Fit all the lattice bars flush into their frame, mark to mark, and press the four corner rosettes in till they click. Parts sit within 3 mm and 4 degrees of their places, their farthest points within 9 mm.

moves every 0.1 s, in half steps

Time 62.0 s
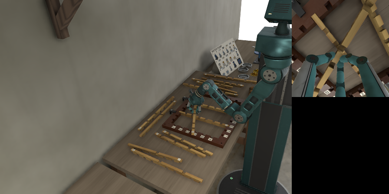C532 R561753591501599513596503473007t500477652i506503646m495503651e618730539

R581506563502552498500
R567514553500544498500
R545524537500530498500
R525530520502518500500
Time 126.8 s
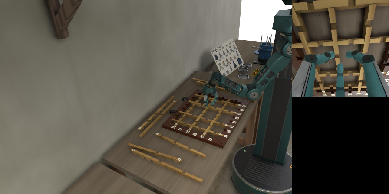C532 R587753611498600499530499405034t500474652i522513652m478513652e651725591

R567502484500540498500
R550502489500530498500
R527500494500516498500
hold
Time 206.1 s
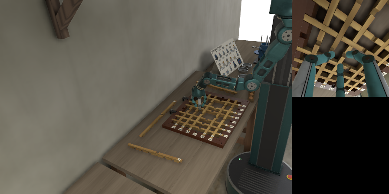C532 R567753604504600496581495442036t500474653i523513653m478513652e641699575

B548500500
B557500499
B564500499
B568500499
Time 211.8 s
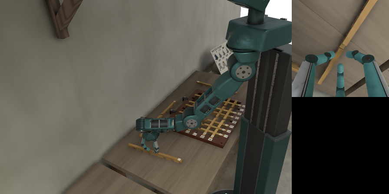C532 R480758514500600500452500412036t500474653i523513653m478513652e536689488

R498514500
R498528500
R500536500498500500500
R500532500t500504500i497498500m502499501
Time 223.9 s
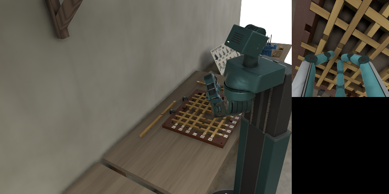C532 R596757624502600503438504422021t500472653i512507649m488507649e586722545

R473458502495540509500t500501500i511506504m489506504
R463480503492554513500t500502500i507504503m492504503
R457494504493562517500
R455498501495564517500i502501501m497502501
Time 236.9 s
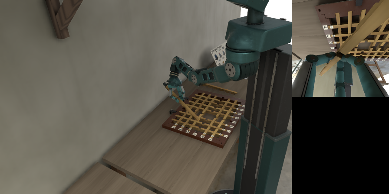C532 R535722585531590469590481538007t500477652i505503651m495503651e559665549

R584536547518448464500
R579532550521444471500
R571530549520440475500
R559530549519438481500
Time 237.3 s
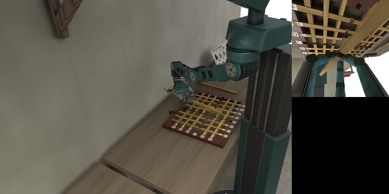C532 R551729596556583499563459566007t500477652i505503651m495503651e557661549

R549528548516436488500
R542528545511434494500
R534528540507434497500
R523526536502432498500
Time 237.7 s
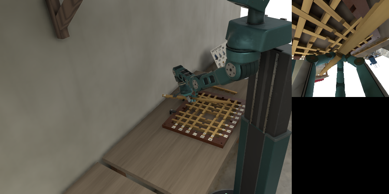C532 R559734605553580527531452582007t500477652i505503651m495503651e560671544

R514526528498432500500
R509526522492434501500
R510528516486434500500
R513526508482436497500
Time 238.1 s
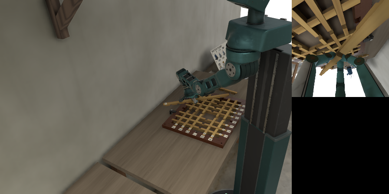C532 R561740611533583545485458589007t500477652i505503651m495503651e563677540

R518528499479436493500
R526528488475438490500
R538530475472442486500
R556532462471446479500
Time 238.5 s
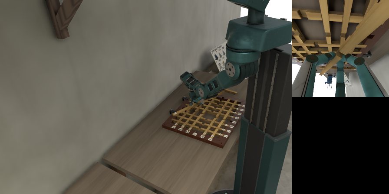C532 R567746608522589541445476580007t500477652i505503651m495503651e567681537

R572532454471448475500
R574536453473454476500
R565538459479462479500
R543542472486474486500
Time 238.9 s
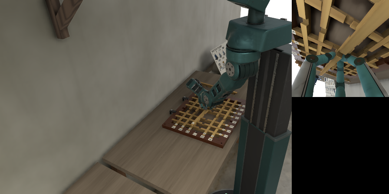C532 R580753600524591533423497563007t500477652i505503651m495503651e572689530

R522540485493486491500
R507526493
R500510498
hold
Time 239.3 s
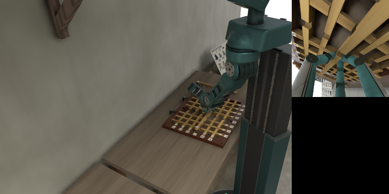C532 R583759598525591532419502559007t500477652i505503651m495503651e573690528

hold
hold
R498504498500498498500
R495510495499498496500
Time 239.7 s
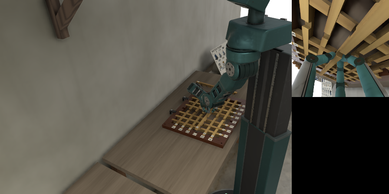C532 R583759598526591532419502558007t500477652i505503651m495503651e573690528

R495516495
R498518500
R500520498
R500520498
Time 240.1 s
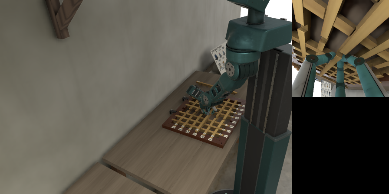C532 R582763597527591532419504558007t500477652i505503651m495503651e572689530

R500520500i465480463
R500522500
R500518498
hold
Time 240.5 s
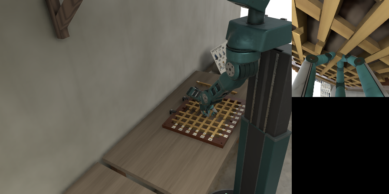C532 R583766597527591532419504558007t500477652i505503651m495503651e571688532

hold
hold
R500506498
R500510500
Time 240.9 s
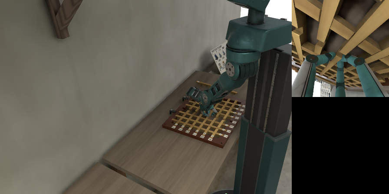C532 R583766597527591532419504558007t500477652i505503651m495503651e571688532

R500512500
R500514500
hold
Rt500526487i472484475m530483474
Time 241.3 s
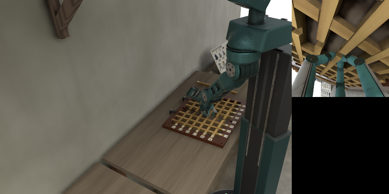C532 R583766597527591532419504558007t500477652i505503651m495503651e571686533

R500506500t500509496i489494493m511493493
R500500498t500499500i501500500m499500500
R500498498t500499500
Rt500499500i501501500m499501500
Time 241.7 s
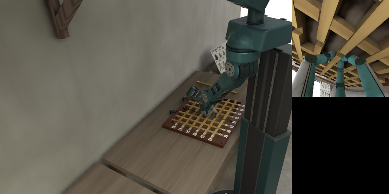C532 R582766597527591532418504558012t500474652i508504652m493504652e571688532

R502498498t500499499i501501499m499501499
R505498497t500495500i506503500m494503500
R505496497t500492500i515508500m485509500
R502490498t500494501i517510500m482511500
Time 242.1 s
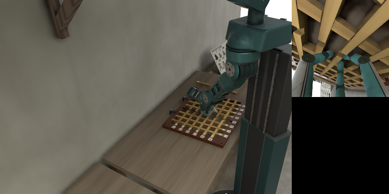C532 R583766597527591531419504558029t500468652i516510652m486508651e572688531

R500478500t500499501i514508500
R499462504502498500500t500502500i504502500m487508501
R490450497500492502500t500504500i499499501m494503501
R475444488498484502500t500504500m502499501
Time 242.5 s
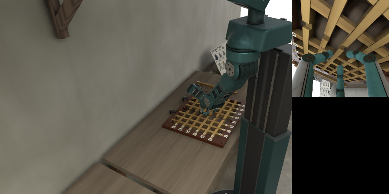C532 R582758596525591532416503555043t500470652i524514652m473516652e573691527

R449456476493470503500t500504500m504497501
R426476467491456505500t500504500
R421490464491452505500
R428498467491456505500t500501500
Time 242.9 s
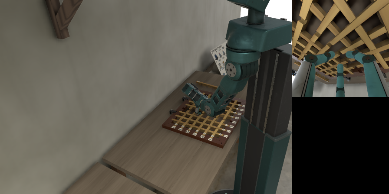C532 R567753590513594533404503528036t500474652i523513653m477513652e571696517

R445500475493464503500
R460502482494472501500
R477500490
hold
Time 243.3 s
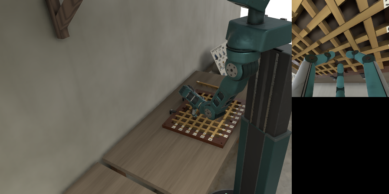C532 R560753586507595531401503513036t500474652i523513653m477513652e570698513

hold
hold
B498500503
B491500513
B481500529
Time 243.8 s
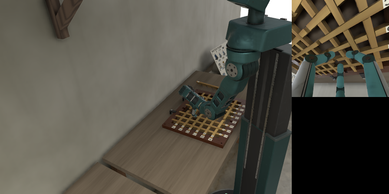C532 R560753586507595531401503512036t500474652i523513653m477513652e571698513

R502500500500498502500 B471499545
B463498558
B456497567
R502500502 B452497573
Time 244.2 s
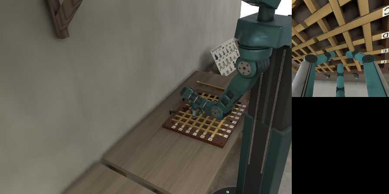C532 R558753585501595532400503496036t500474652i523513653m477513652e580698514

B450496576
R498500502 B450496577
R498500500 B451497573
B455497566
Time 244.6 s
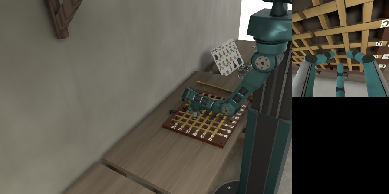C532 R556753582494595531403502474036t500474652i523513653m477513652e593698518

B461498558
B469498547
B479499532
B489499517
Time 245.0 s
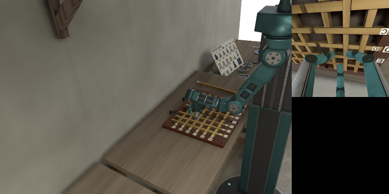C532 R556753581490595530408502462036t500474652i523513653m477513652e601698522

R498500498 B493499505
B487499500
B475499499
B461500498
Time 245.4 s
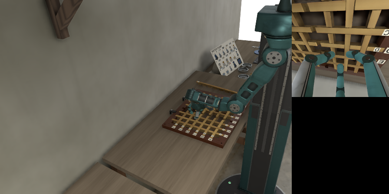C532 R557753583490595530409503460036t500474652i523513653m477513652e604698526

B450500497
B441500498
B436500499
B432500499
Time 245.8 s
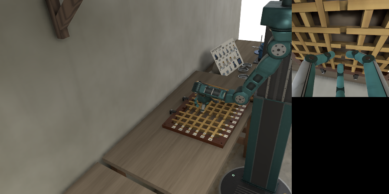C532 R569753600490595530408502460036t500474652i523513653m477513652e618698545

B432500499
R500500500 B436500500
B442500500
B450500500
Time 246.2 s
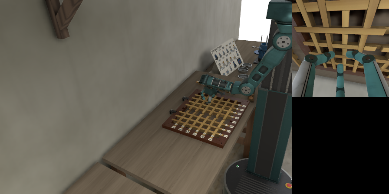C532 R587753625489595529408502460036t500474652i523513653m477513652e633698566

B460500500
B473500500
B487500500
B497500497
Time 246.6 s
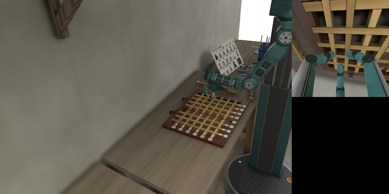C532 R594753636489595529408502460036t500474652i523513653m477513652e640698576

B501500491
B501500482
B500500472
R503500505500502500500 B499500461
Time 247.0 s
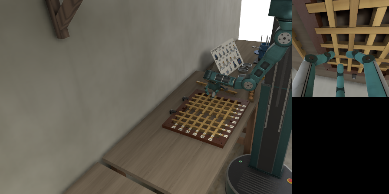C532 R596753637491595530407503464036t500474652i523513653m477513652e640698578

R503500505 B499500452
R502500502 B500500443
R500500500 B500500436
B500500430
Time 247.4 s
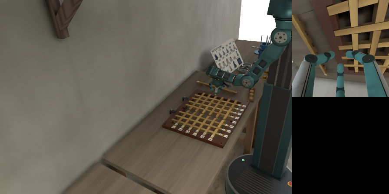C532 R607753650496595531402503478036t500474652i523513653m477513652e641698585

B500500425
R502500502 B500500420
B500500417
B500500414
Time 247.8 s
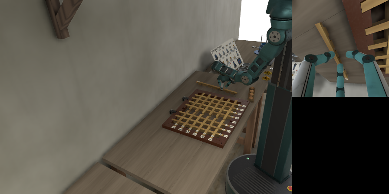C532 R628753667503595531400503503036t500474652i523513653m477513652e645698594

B500500413
B500500413
B500500415
B500500418
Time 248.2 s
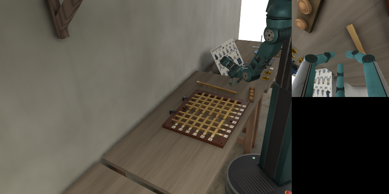C532 R652753677511595530404503527036t500474652i523513653m477513652e651698603

B499500421
B499500426
B500500432
B500500439
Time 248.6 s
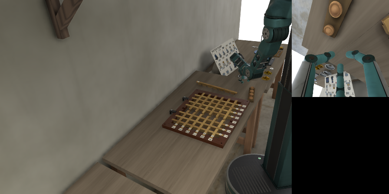C532 R672753681516595527411503545036t500474652i523513653m477513652e658698609

B500500446
B500500455
B500500464
R498500500 B500500474
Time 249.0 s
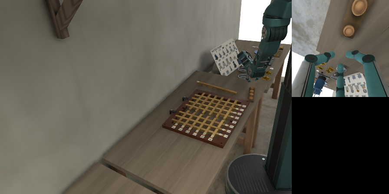C532 R690753682520595524419503558036t500474652i523513653m477513652e663698612

B500500483
hold
R498500500
hold
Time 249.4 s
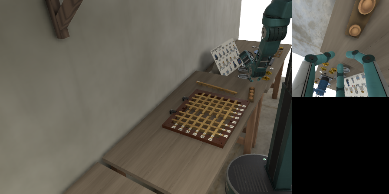C532 R693753681521595523421503561036t500474652i523513653m477513652e664698613

hold
hold
R486500502498492502500
R469500503498482502500
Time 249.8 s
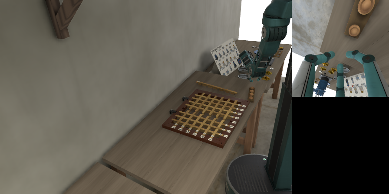C532 R692753681521595523420503561036t500474652i523513653m477513652e664698613

R449500504495472503500
R435500504493464505500
R418498508491456505500
R405498510491448505500
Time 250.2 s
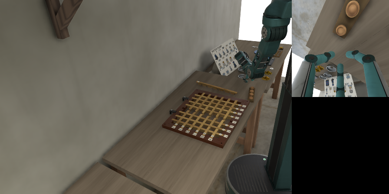C532 R681753682513596523409502542036t500474652i523513653m477513652e660699610

R397500511489442504500
R393500510487440504500
R391498512488438502500
R389498511488438502500
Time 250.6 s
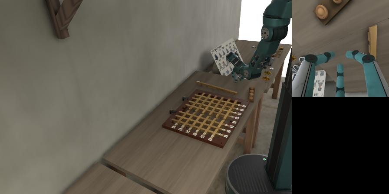C532 R656753685501598517400502496036t500474652i523513653m477513652e654699610

R389500511486440500500
R391500512486440498500
R391500512488440498500
R395500510488442496500
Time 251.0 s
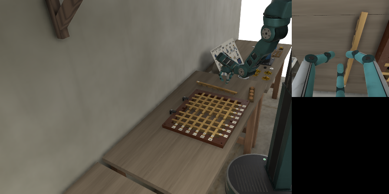C532 R634753687497600507411501455036t500474652i523513653m477513652e646695614

R407504510490450497500
R422510508492458497500
R445522506496470497500
R467526503498480498500
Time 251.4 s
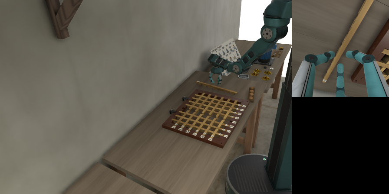C532 R617755688500600501429500430036t500474652i523513653m477513652e638691619

R486520502
hold
hold
R500500498500500502500
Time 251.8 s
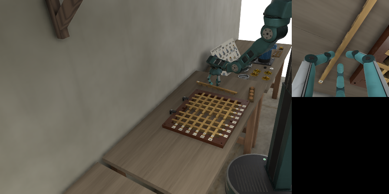C532 R615758689500600500432500427036t500474652i523513653m477513652e637690619

R500500498
hold
hold
hold
R500514502
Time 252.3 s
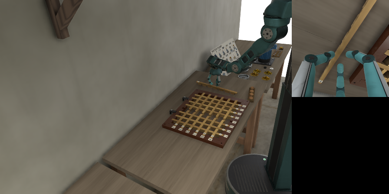C532 R615758688499600500432500427036t500474652i523513653m477513652e637690619

R500528502
R500534502
R500532500t500503500i497499500m502499500
R500524500t500505500i496497500m504498500
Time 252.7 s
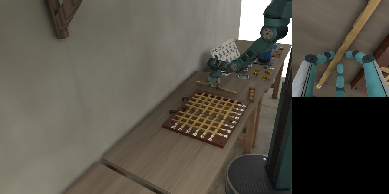C532 R615764689499600500432500427035t500475652i522513653m477513652e636688621

R500516498t500505500m504497500
Rt500505500i495497500m504497500
R498502500t500505500i495497500m504497500
R498500500t500501500i495497500m504497500
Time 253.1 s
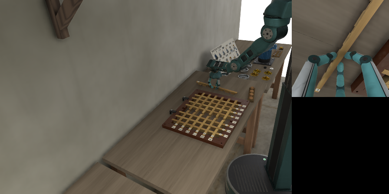C532 R615766688499600500432500427024t500480653i517510653m482510653e636688622

R498500498t500499500i500500499m505497500
R498500498m505497499
R498500498m506497499
Rt500508497i492495497m508495496
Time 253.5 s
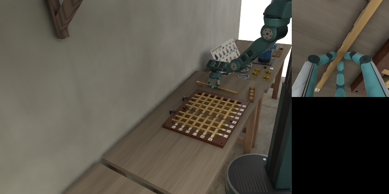C532 R615766688499600500432500427022t500478653i517510652m486508653e636688621

R498500498t500522489i476486485m523487484
Rt500532481i465480472m534480470
Rt500536476i468481472m534480468
Rt500539475i474485478m528483474
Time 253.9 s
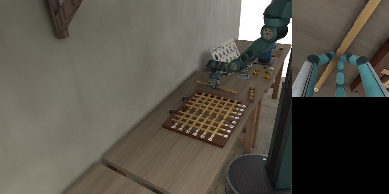C532 R615766688499600500432500427008t500477653i506503647m494503648e635688621

Rt500538476i476485479m526484475
R500496500i476485479m526483475
R500482500i476485479m526483476
R500464500i477484479m525482475
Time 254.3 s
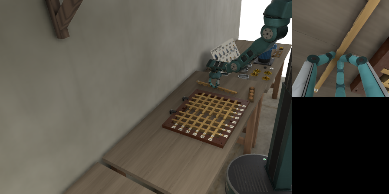C532 R615765688499600500432500427008t500477653i506503647m494503648e636688621

R495446495500506500500i477484479m525482475
R488436488500516500500t500538475i477483479m525481476
R472450473498534502500i478483480m524481476
R457474461495552503500i478483480m524481476
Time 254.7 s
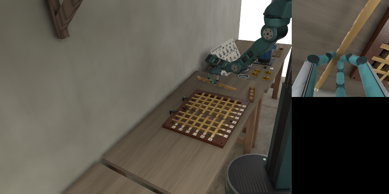C532 R612754685499600500424499435008t500477653i506503648m494503649e635689619

R446492455495562503500i478482480m524480476
R442498455497566504500i479482480m523480476
R440500455497566506500i479482480m523480476
R438500456497566508500t500539474i479482480m523479476
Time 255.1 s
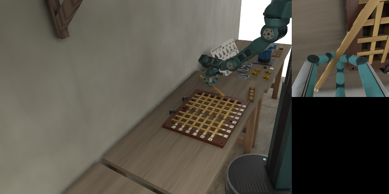C532 R602753677496600499405496470008t500477653i506503648m494503649e627684621

R436498458499566508500i480482481m522479477
R435498460499566508500i480482481m522479477
R433500462501566508500i480482481m522479477
R433500462501566508500i481482482m521479478
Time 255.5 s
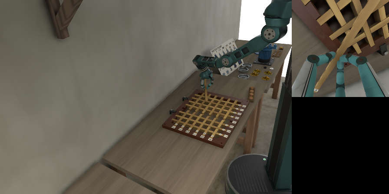C532 R587753668490599503403490522008t500477653i506503648m494503649e619677623

R435500462503566509500i481482482m521479478
R437498460503566509500t500539473i482482482m521478478
R442498457505566507500i482482482m520478478
R445498451505566507500i482482483m520478478
